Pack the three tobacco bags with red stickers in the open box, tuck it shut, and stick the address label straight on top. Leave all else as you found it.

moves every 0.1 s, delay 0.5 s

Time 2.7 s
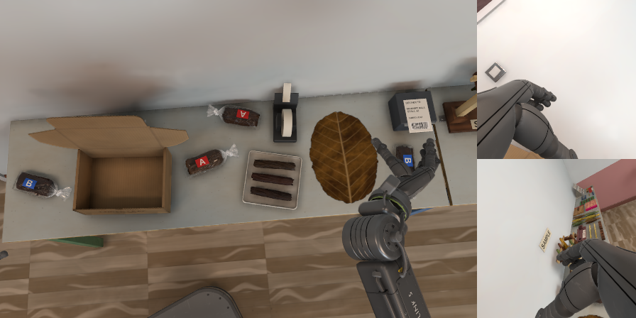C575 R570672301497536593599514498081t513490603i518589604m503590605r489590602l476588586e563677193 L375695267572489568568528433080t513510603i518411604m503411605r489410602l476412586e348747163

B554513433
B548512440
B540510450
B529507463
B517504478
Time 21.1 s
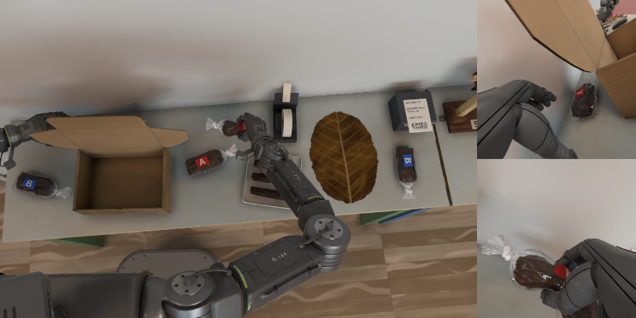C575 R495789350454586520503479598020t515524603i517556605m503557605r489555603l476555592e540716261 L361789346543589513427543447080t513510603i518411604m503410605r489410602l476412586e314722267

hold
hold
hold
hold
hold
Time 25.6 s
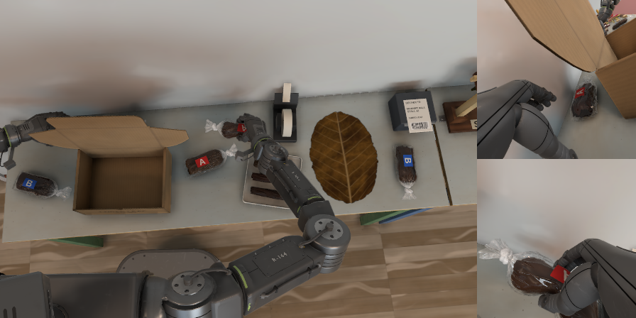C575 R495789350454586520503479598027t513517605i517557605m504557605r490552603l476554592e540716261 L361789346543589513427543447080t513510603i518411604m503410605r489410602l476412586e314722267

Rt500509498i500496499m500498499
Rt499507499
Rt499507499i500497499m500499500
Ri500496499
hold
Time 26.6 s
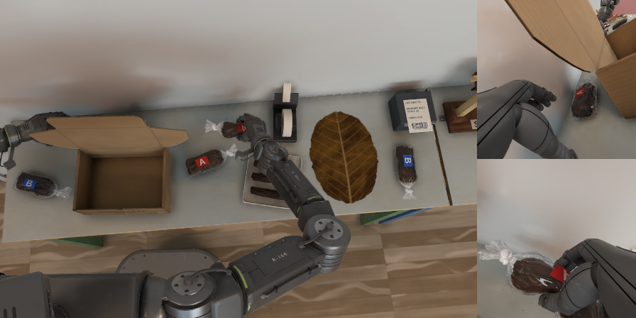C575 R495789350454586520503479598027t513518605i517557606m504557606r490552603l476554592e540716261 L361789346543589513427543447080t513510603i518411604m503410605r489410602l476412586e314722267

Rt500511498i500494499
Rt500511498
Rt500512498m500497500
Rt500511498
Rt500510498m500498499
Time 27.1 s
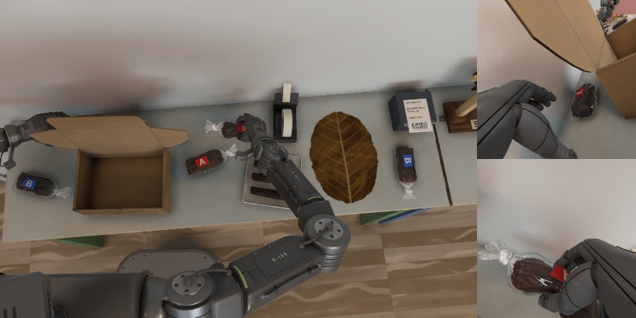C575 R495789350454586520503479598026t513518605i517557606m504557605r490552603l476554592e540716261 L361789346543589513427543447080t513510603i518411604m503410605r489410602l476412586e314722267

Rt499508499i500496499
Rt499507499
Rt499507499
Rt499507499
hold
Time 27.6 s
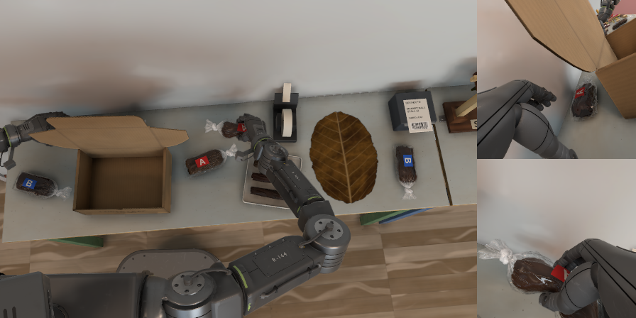C575 R495789350454586520503479598025t514519605i517557606m504557606r490552603l476554592e540716261 L361789346543589513427543447080t513510603i518411604m503410605r489410602l476412586e314722267

Rt500509499
Rt500510498
hold
hold
Rt500510498
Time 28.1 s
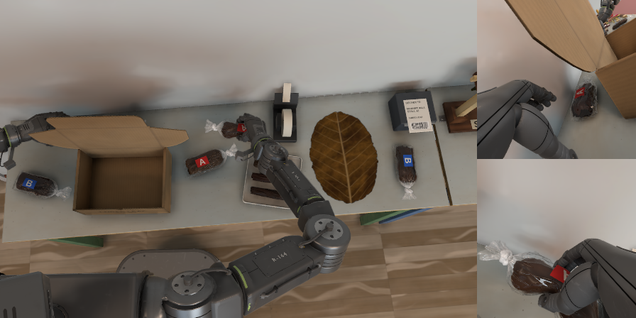C575 R495789350454586520503479598027t513517605i517557606m504557605r490552603l476554592e540716261 L361789346543589513427543447080t513510603i518411604m503410605r489410602l476412586e314722267

Rt500512498i500494499
Rt500513498m500497500
hold
Rt500510498i500495499
Rr500497499l501498500
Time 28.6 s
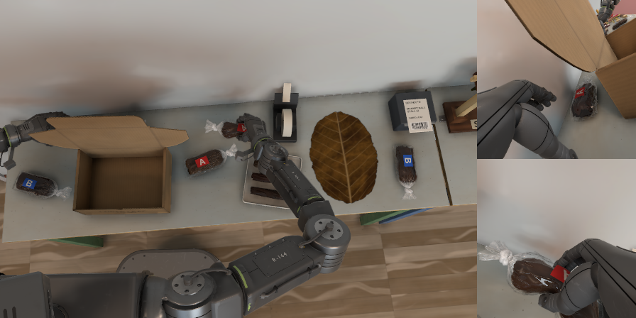C575 R495789350454586520503479598026t513518605i517557606m504557605r490552603l476554592e540716261 L361789346543589513427543447080t513510603i518411604m503410605r489410602l476412586e314722267

Rt499507498i500496499m500498499
Rt499507499
Rt499507499i500497499
Rt499507499
hold
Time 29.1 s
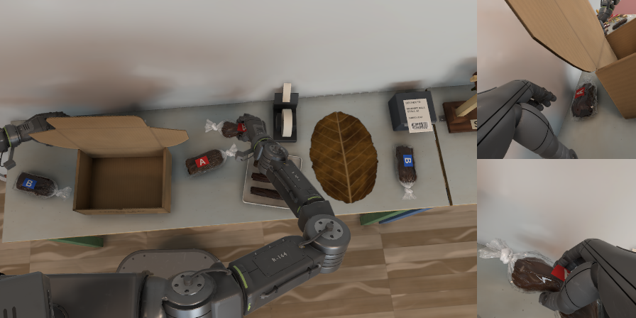C575 R495789350454586520503479598024t514520605i517556606m504557606r490552603l476554592e540716261 L361789346543589513427543447080t513510603i518411604m503410605r489410602l476412586e314722267

Rt500509499
Rt500510498i500495499
Rt500511498
hold
Rt500511498i500495499
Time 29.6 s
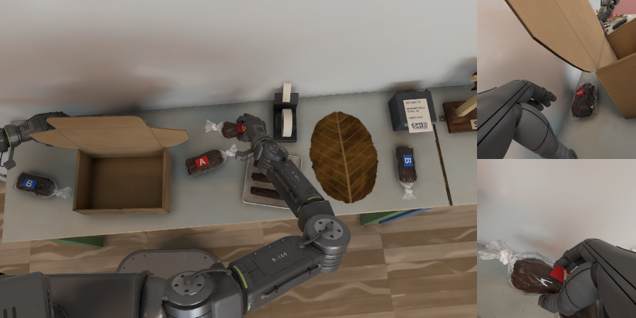C575 R495789350454586520503479598027t513517605i517557605m504557605r489551603l477553592e540716261 L361789346543589513427543447080t513510603i518411604m503410605r489410602l476412586e314722267

Rt500512498i500494499
Rm500497499
hold
Rt500510498i500496499m500498499
R500499498t499508499 L500499499500500501500
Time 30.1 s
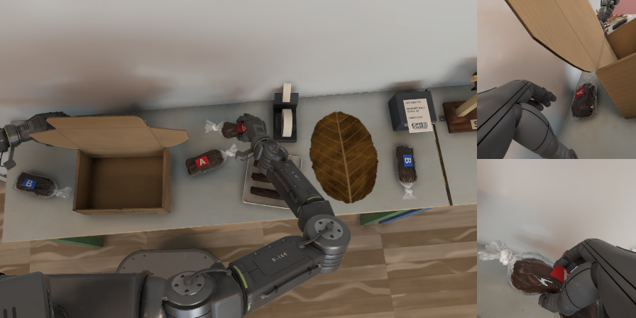C575 R495789350454586520503479598026t513518605i517557605m504557605r489551603l477553592e540716261 L361789346543589513427543447080t513510603i518411604m503410605r489410602l476412586e314722267

R495494486501498501500t499507499 L505502500501504503500
R489487471502497502500i500497500 L510505501502510506500
R481480457503496502500 L516508502503515509500
R474476450503496502500t500508499 L520509502503518511500
R467474450503496502500t500507499e510495464 L522510502503520512500
R461474452m500498500e508494471 L523511503503520512500
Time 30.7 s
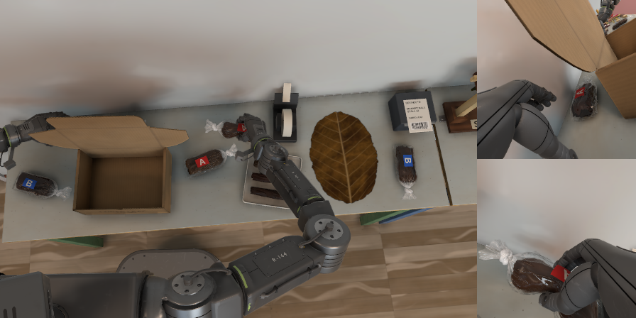C575 R495789350454586520503479598026t513518605i517556606m504557605r489551603l477553592e541716261 L361789346543589513427543447080t513510603i518411604m503410605r489410602l476412586e314722267

R455475456e505495480 L523513503503517510500
R451476460 L524514502502513508500
R447477464500499500500t499507499 L520515500
R444478468 L515515499
R441480473499500499500i500497499 L504513498
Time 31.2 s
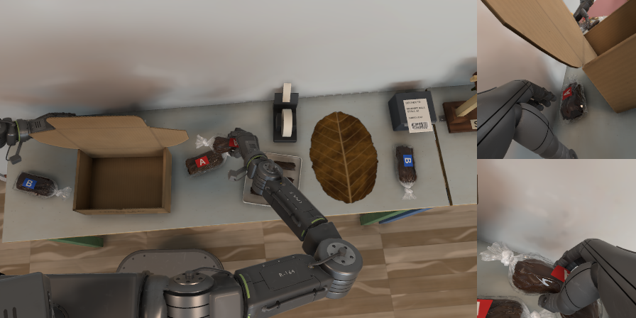C575 R486781333451585521499475597028t513517605i517557606m504557605r489551603l477553592e546715245 L367793347533594508412534466080t513510603i518411604m503410605r489410602l476412586e322722277

R438482478498501499500 L492509498
R436485484497501499500 L481505498
R434489489496500498500e461551526 L474502498
R434495496496499498500t500509499i500496499e452551532 L470501498
R434502502496499498500e445549534 L469500498
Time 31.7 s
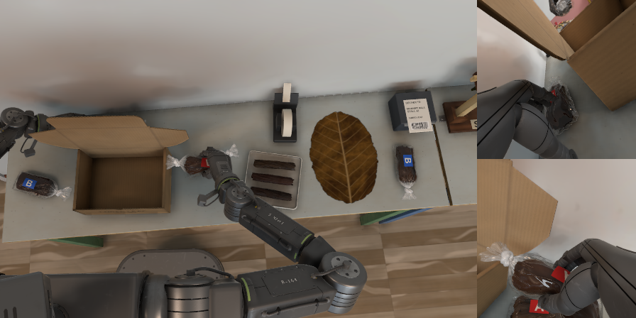C575 R466771317451584521498475597029t513516605i517557606m504557606r489551603l477553592e545718243 L375799348526596505406526480080t513510603i518411604m503410605r489410602l476412586e330724282

R437513508496498498500e442543532 L469500498m500502500
R441523513496498498500t500510498e443535528 L469500497
R450536515496497498500 L469500497
R460545516496497498500 L469500497m500502501r500501500
R472553514t500512498i500494499m500497499 L470500497i500501501
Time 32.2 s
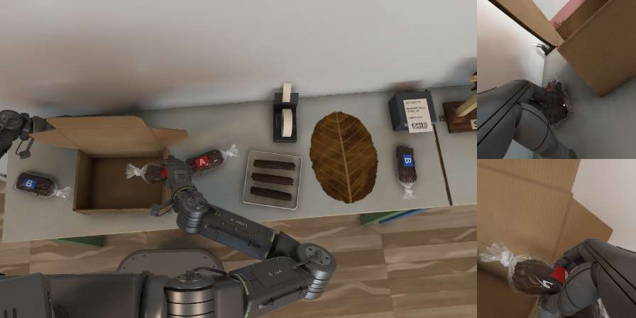C575 R440767311453587518498479598029t513516605i517557606m504557606r489551602l477553592e528739252 L367801347526596505406527480080t513510603i518410604m503409605r489409602l476412586e329725281

R482555511498498499500t500516497i500492498m500496498 L471499497
R490550507499498500500t500517497e483508499 L473496497500501501500m500503501r500502501
R496541504t500514497e489505499 L477492498
R499531501t500510498i500495499m500498500 L485485498
R501524500t500507499i500496499 L493478499m500502500r500499500
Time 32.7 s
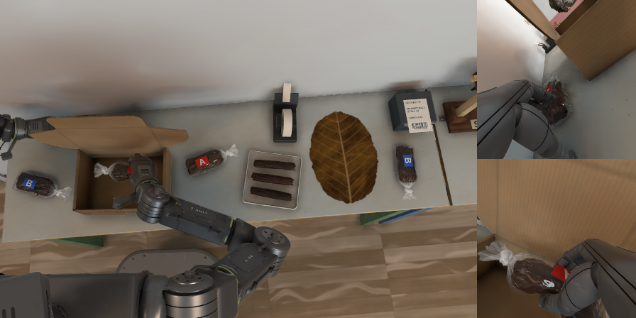C575 R418780316456589511494485599027t513517605i517557606m504557606r489551602l477553592e508750259 L354801346526596506406527480080t513510603i518410604m503409605r489409602l476412586e328725281

R501516499t499505499i501497499 L498479498m500501500
Rt499505499m500499499 Li500498499m500499499
Ri500497500
Rt499506499 L501498499m500498500
Rt500508499i500496499 Lm500499500
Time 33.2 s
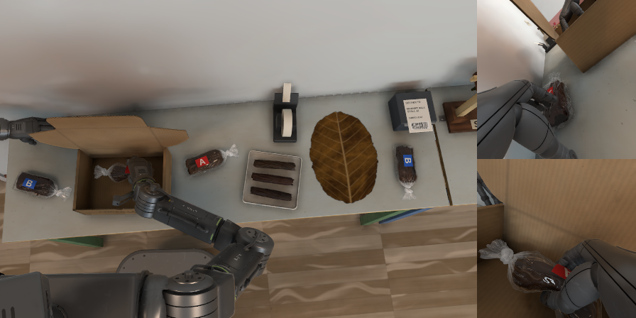C575 R413798319456589509492487599022t514521605i517556605m504556605r489551602l477553592e502753258 L345798345526597505405526481080t513510603i518413605m503412606r490411603l476412586e326723280

hold
Rt500508499
Rt500510498i500495499
R502498500t500512498i500494499m500497500 L502498498
Rt500513498
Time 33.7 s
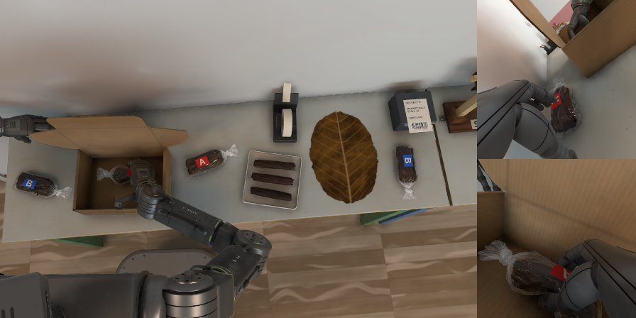C575 R413801318456589509492487599027t513518605i517558606m504557605r489551602l477553592e502754257 L344794345525597505405526481080t513511603i518415605m503410605r489410602l476412586e323721279

Ri500494499
Rt499510498 L501499499
Rt499508498i500496499m500499499
Rt499506499
hold
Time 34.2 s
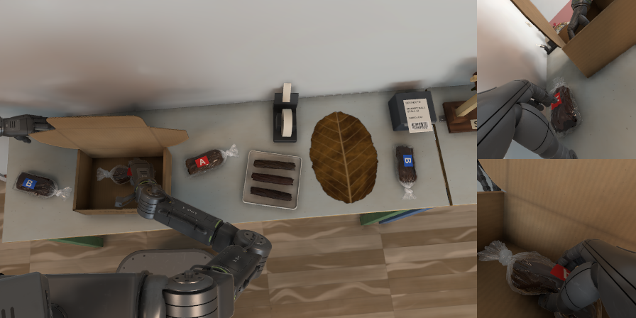C575 R414801319456589509492486599025t514519605i518557606m504556605r489551602l477553592e502754258 L344794345526597505405526481080t513511603i518415605m503411605r489410602l476412586e323721279

Rt499506499i500497499
hold
hold
Rt500511498i500494499
Rt500514498i499493499m500497500
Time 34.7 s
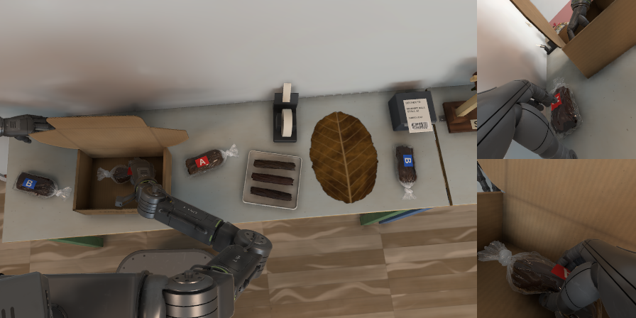C575 R414801319456589509492486599025t513519605i518557606m504556605r489551602l477553592e502754258 L344794345526597505405526481080t513511603i518415605m503411605r489410602l476412586e323721279

Rt500514497m500497499
hold
Rt500509498i500495499m500498499
Rt499506499i500496499m500499500
Rt499505499
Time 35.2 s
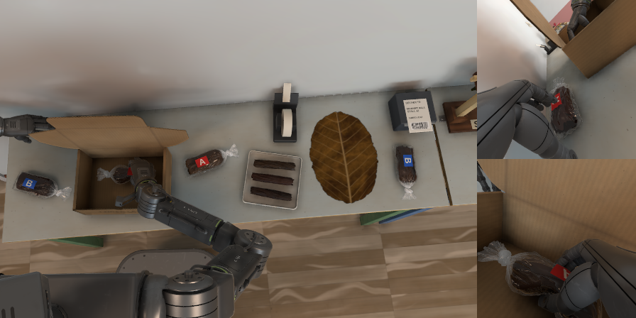C575 R414801319456589509492486599026t513518605i518557605m504557605r489551602l477553592e502754258 L344794345526597505405526481080t513511603i518415605m503411605r489410602l476412586e323721279

Rt499505499i500497499
hold
hold
Rt500508499i500496499
Rt500510498i500495499
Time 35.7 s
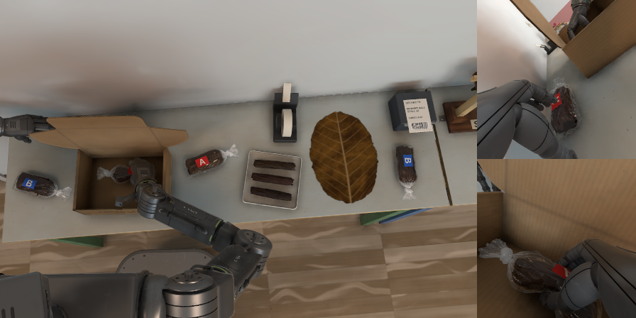C575 R414801319456589509492486599024t513520605i517556606m504556605r489551602l477553592e502754258 L344794345526597505405526481080t513511603i518415605m503411605r489410602l476412586e323721279

Rt500511498i500494499
hold
Rt500512498i500493499m500497499
Ri500494499
Rt500510498i500495499m500498499
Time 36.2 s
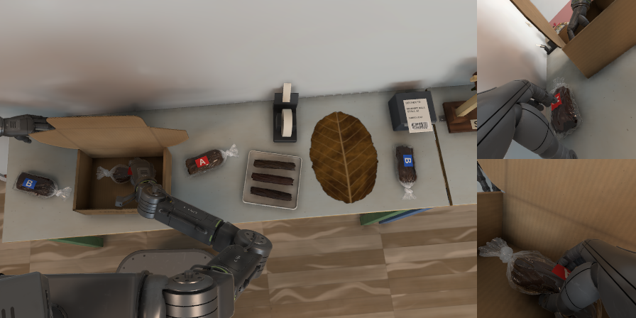C575 R414801319456589509492486599026t513518605i517557605m504556605r489551602l477553592e502754258 L344794345526597505405526481080t513511603i518415605m503411605r489410602l476412586e323721279

Rt499507499i500496499
Rt499506499i500497499m500499500
Rt499505499
hold
Rt500505499i501497499m500499499
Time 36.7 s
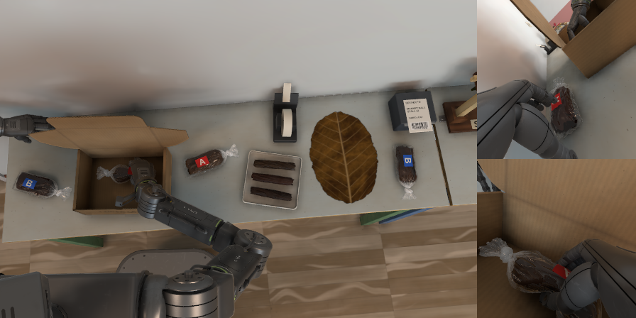C575 R414801319456589509492486599022t514521605i517556606m504556605r489551602l477553592e502754258 L344794345526597505405526481080t513511603i518415605m503411605r489410602l476412586e323721279

hold
Rt500507499
Rt500511498i500494499m500497499
Rt500516497i499492499m500496499
Rt501520496i499490498m500495499
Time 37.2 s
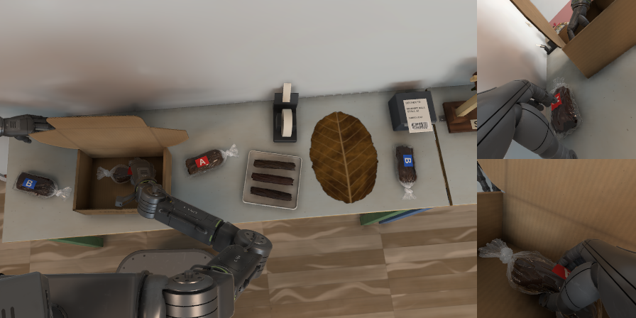C575 R414801319456589509492486599025t513518605i517557606m504556606r489551602l477553592e502754258 L344794345526597505405526481080t513511603i518415605m503411605r489410602l476412586e323721279

Rt500516496i500492498m500496499
Rt500510497i500495498m500498499
Rt499506499i500496499l500498499
Rt499503500i500497500m500499500
Rt499503500i500497500m500499500
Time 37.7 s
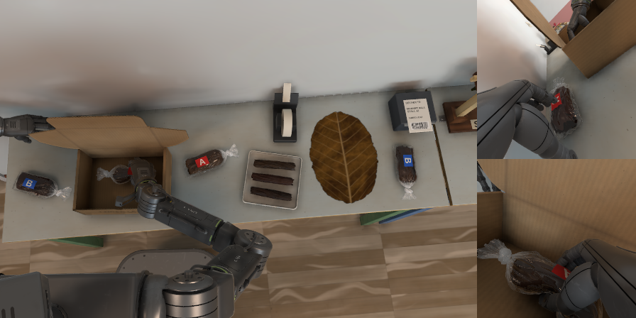C575 R414801319456589509492486599021t513521604i517555606m504556605r489551602l477553592e502754258 L344794345526597505405526481080t513511603i518415605m503411605r489410602l476412586e323721279

Rt500504499i500497499
Rr500498500
Rt500505499
hold
hold
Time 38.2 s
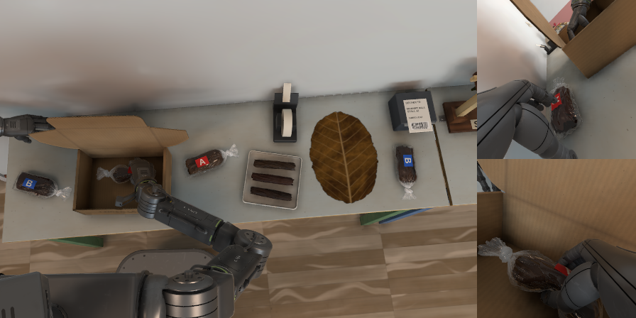C575 R414801319456589509492486599021t513522605i517556606m504556605r490551602l477552592e502754258 L344794345526597505405526481080t513511603i518415605m503411605r489410602l476412586e323721279

Ri500497500m500499500
hold
hold
Rt500506499
hold
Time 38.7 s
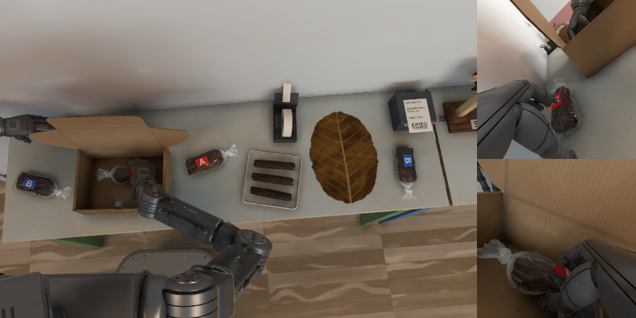C575 R414801319456589509492486599025t513519605i517556605m504556605r489550603l477552592e502754258 L344794345526597505405526481080t513511603i518415605m503411605r489410602l476412586e323721279

hold
hold
hold
hold
hold
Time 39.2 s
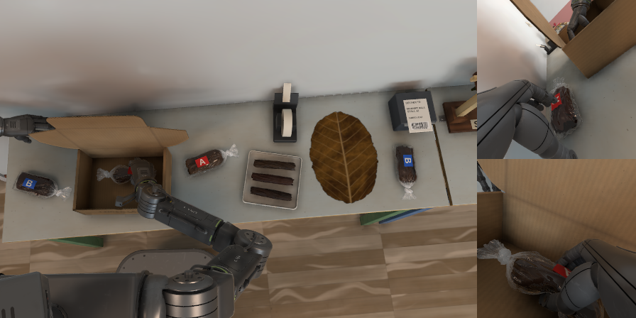C575 R414801319456589509492486599025t513519605i517557606m504556606r489550603l477552592e502754258 L344794345526597505405526481080t513511603i518415605m503411605r489410602l476412586e323721279

hold
hold
hold
hold
hold
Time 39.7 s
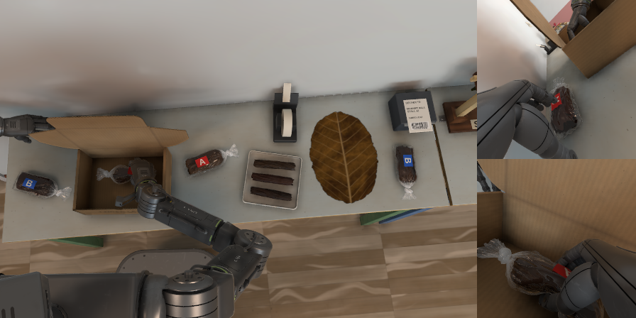C575 R414801319456589509492486599026t513518605i517557606m504556606r489550603l477552592e502754258 L344794345526597505405526481080t513511603i518415605m503411605r489410602l476412586e323721279

hold
hold
hold
hold
hold
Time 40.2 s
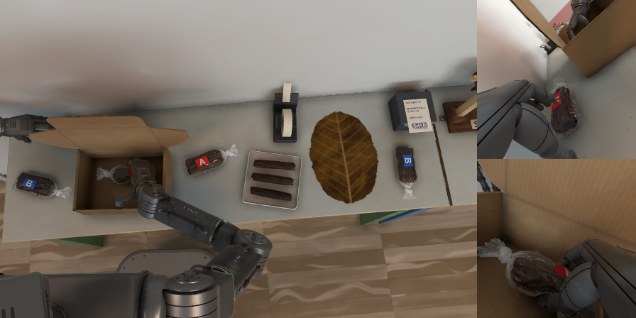C575 R414801319456589509492486599025t513518605i517557606m504556606r489550603l477552592e502754258 L344794345526597505405526481080t513511603i518415605m503411605r489410602l476412586e323721279

R501500498t499504500i500498500m500501500r500501500l500500501 L501499499498494498500
R501499496t499493501i500509501m499511501r500513502l499509501 L502500499496488495500
R501498493t499479501i500522501m500525501r500530501l499523499 L502500499495483493500
R501497492t500476498i500525498m500527499r500532499l500530495 L504500498495482492500
R501495492t500480496i500522496m500520498l501523494 L505500498496482492500
R502491493t500491497i500510497m500510498r500511498 L505501497496482492500
R504480493499498499500t500497499l501505497 L506501496496481492500
R508468494498497499500l500502499 L507500496496481492500
R516456494496493498500e528479518 L507499496496481492500
